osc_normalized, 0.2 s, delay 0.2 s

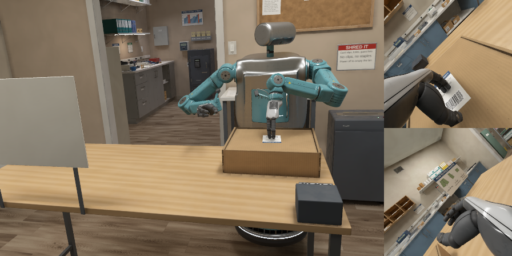R 493 -261 202, 83 56 0, 56 -83 0, 30, tips 15 24 124, 21 69 126, 4 69 125. L 525 11 118, -15 0 -99, -99 2 15, 59, tips 15 -9 124, 21 -84 126, 5 -84 125. Base. Camera 1922 23 536, -93 -25 -27, -24 97 -7

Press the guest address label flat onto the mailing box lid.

[0.000, 0.000, 0.000, 0.000, 0.000, 0.000, 0.38, 0.000, 0.000, 0.000, 0.000, 0.000, 0.000, 0.000, 0.000, 0.000, 0.001, 0.032, 0.005, 0.000, -0.147, 0.028, 0.21, 0.001, -0.019, -0.003, 0.000, 0.014, -0.003, 0.003, 0.020, -0.003, 0.000, 0.000, 0.000]
